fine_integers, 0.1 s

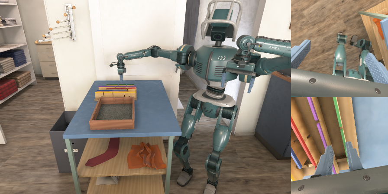R 186 -737 100, 2 0 -100, -76 -65 -1, 26. L 356 216 324, 0 0 -100, 0 -100 0, 110. Base. Camera 1282 389 650, -72 -56 -41, -62 79 1
18615,-73740,9987,-28486,13079,-215,2597,35614,21581,32444,31404,49,0,11000,0,0,0

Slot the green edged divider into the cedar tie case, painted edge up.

17736,-74274,9087,-28506,13079,-231,2597,35633,21586,32436,31405,49,-3,11000,1,0,1
